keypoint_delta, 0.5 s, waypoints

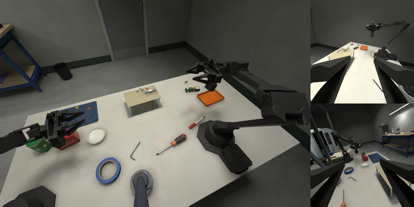R 170 340 457, -97 6 -24, -23 15 96, 66. L -307 416 273, 87 9 49, 50 -11 -86, 44. Camera 664, 0 77 64, 100 0 0

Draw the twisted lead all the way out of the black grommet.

R429508554505564529520548459 L489530588478510536518509465
